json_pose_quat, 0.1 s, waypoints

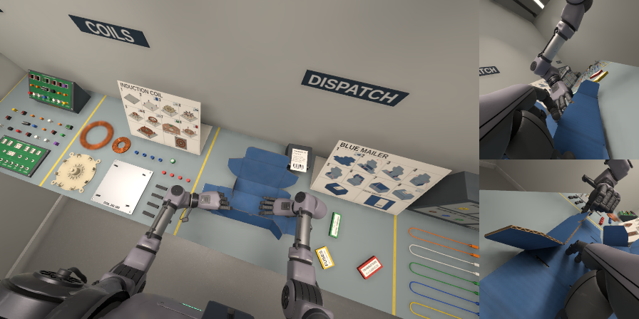R 341 -135 859, -2 1 -100, -15 99 1, 96, tips 16 -38 106, 29 132 105, 5 131 105, -19 133 102, -45 123 84. L 293 111 917, 17 -56 -81, -20 79 -58, 30, tips 21 -15 108, 24 -77 110, 5 -44 74, -11 -40 66, -27 -38 60. Base. Camera 213 17 1788, 35 11 -93, 28 -96 0
{"right": {"position": [0.341, -0.135, 0.859], "rotation": [0.011, 0.075, -0.997, -0.005], "gripper": 0.096, "thumb": [0.016, -0.038, 0.106], "index": [0.029, 0.132, 0.105], "middle": [0.005, 0.131, 0.105], "ring": [-0.019, 0.133, 0.102], "little": [-0.045, 0.123, 0.084]}, "left": {"position": [0.293, 0.111, 0.917], "rotation": [0.049, -0.121, 0.944, -0.302], "gripper": 0.030, "thumb": [0.021, -0.015, 0.108], "index": [0.024, -0.077, 0.110], "middle": [0.005, -0.044, 0.074], "ring": [-0.011, -0.040, 0.066], "little": [-0.027, -0.038, 0.060]}, "base": [0.000, 0.000, 0.000]}

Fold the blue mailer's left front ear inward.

{"right": {"position": [0.338, -0.142, 0.844], "rotation": [0.020, 0.068, -0.997, 0.044], "index": [0.029, 0.131, 0.105], "middle": [0.005, 0.112, 0.118], "little": [-0.045, 0.125, 0.081]}, "left": {"position": [0.306, 0.089, 0.914], "rotation": [0.032, -0.080, 0.946, -0.312], "thumb": [0.015, -0.016, 0.109], "index": [0.024, -0.076, 0.110]}}
